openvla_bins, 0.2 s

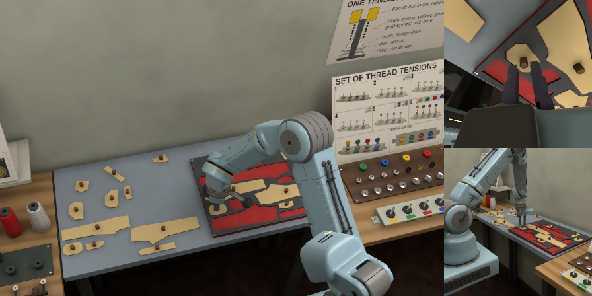R -14 173 1530, -5 62 78, 22 -76 61, 17. Base. Camera 1343, 5 -63 -78

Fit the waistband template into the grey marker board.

114 133 117 128 128 128 76 128 128 128
